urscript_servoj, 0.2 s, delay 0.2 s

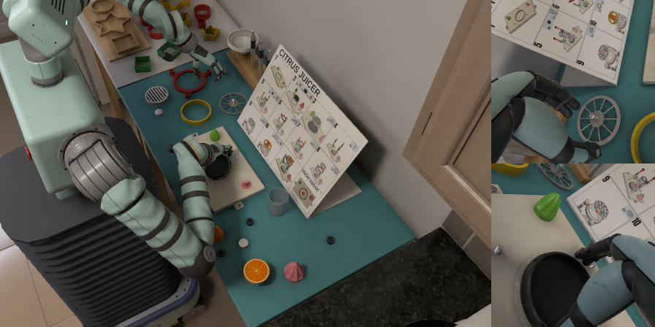R joints 24 38 -53 127 36 -90 78, 357 -82 830, 1 4 -100, 94 35 3, 81, tips 13 -16 100, 18 93 103, 3 95 102. L joints 66 69 -75 118 71 -50 48, 462 163 932, 0 0 -100, -77 64 0, 43, tips 12 -12 105, 17 -67 105, 3 -67 105. Torso joints 282. Base. Camera 33 -878 1999, 28 52 -81, 88 -48 -1
servoj([0.4110, 0.6627, -0.9325, 2.2133, 0.6221, -1.5695, 1.3642]) # right
rq_move(0) # right
set_thumb([0.013, -0.016, 0.100]) # right
set_index([0.018, 0.093, 0.103]) # right
set_middle([0.003, 0.095, 0.102]) # right
servoj([1.1552, 1.2093, -1.3038, 2.0582, 1.2340, -0.8726, 0.8435]) # left
rq_move(120) # left
set_thumb([0.012, -0.012, 0.105]) # left
set_index([0.017, -0.067, 0.105]) # left
set_middle([0.003, -0.067, 0.105]) # left
set_torso([0.282])
set_base([0.000, 0.000, 0.0000])

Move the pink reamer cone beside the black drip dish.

servoj([0.4440, 0.7094, -0.8735, 2.3130, 0.7532, -1.6899, 1.4250]) # right
set_thumb([0.013, -0.009, 0.104]) # right
set_index([0.018, 0.082, 0.106]) # right
set_middle([0.003, 0.087, 0.105]) # right
servoj([1.1561, 1.2094, -1.3035, 2.0594, 1.2342, -0.8741, 0.8450]) # left
rq_move(119) # left
set_thumb([0.013, -0.011, 0.105]) # left
set_index([0.017, -0.068, 0.106]) # left
set_base([0.000, 0.000, -0.0002])
